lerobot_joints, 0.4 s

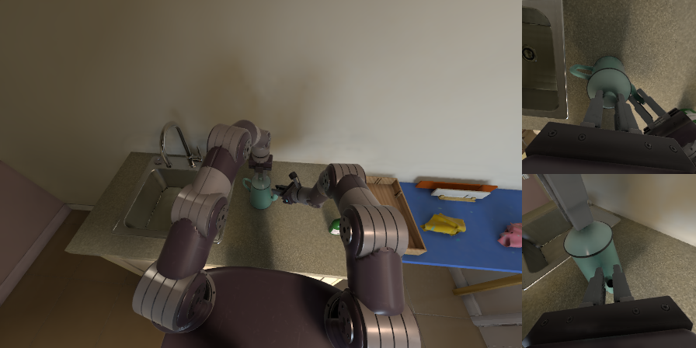R joints -6 59 38 68 120 47 17, 557 10 132, 46 69 -56, 83 -55 -1, 18. L joints -11 65 -2 72 0 46 -169, 573 85 205, 0 -1 -100, 0 -100 1, 24. Torso joints 967. Base. Camera 19 10 927, 61 8 -78, 13 -99 0
{"right_j1.pos": -6.5, "right_j2.pos": 58.5, "right_j3.pos": 38.3, "right_j4.pos": 67.6, "right_j5.pos": 119.8, "right_j6.pos": 47.2, "right_j7.pos": 16.6, "right_grip.pos": 19, "left_j1.pos": -11.4, "left_j2.pos": 64.5, "left_j3.pos": -2.3, "left_j4.pos": 71.7, "left_j5.pos": 0.3, "left_j6.pos": 45.7, "left_j7.pos": -169.1, "left_grip.pos": 25, "t1.pos": 967.0, "forward.pos": 0.0, "left.pos": 0.0, "turn_left.pos": 0.0}

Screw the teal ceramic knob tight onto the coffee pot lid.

{"right_j1.pos": -6.6, "right_j2.pos": 58.2, "right_j3.pos": 38.7, "right_j4.pos": 67.7, "right_j5.pos": 120.7, "right_j6.pos": 47.1, "right_j7.pos": 15.6, "right_grip.pos": 17, "left_j1.pos": -11.3, "left_j2.pos": 64.0, "left_j3.pos": -1.4, "left_j4.pos": 71.6, "left_j5.pos": 0.4, "left_j6.pos": 45.2, "left_j7.pos": -132.1, "left_grip.pos": 41, "t1.pos": 967.0, "forward.pos": 0.1, "left.pos": 0.1, "turn_left.pos": 0.0}
